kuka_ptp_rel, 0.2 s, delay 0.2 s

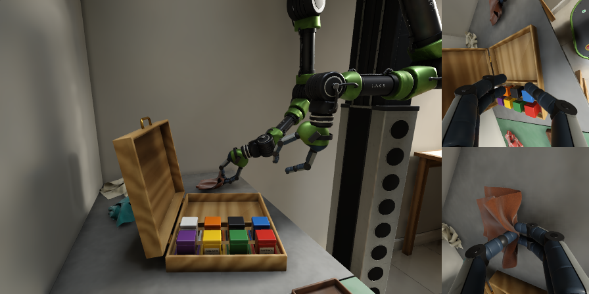R joints -34 -14 73 -92 -45 -65, 427 -145 33, 48 -13 -87, -84 23 -50, 0, tips 0 -6 142, 12 7 144, -12 7 145. L joints 5 -40 129 1 -89 -30, 291 192 203, 59 -28 -76, -69 31 -65, 30, tips 0 24 145, 12 -23 146, -12 -23 147. Torso joints 832. Base. Camera 530 827 399, -8 -97 -22, -100 9 0

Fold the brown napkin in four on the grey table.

R: PTP_REL {A1 -0.20, A2 -0.04, A3 0.00, A4 0.07, A5 -0.17, A6 0.05}
R: GRIP(22.4)
R: SET_thumb({thumb_x 0.0, thumb_y -5.3, thumb_z 0.5})
R: SET_index({index_x 0.0, index_y 4.1, index_z 0.6})
R: SET_middle({middle_x 0.0, middle_y 4.9, middle_z 0.6})
L: GRIP(29.7)
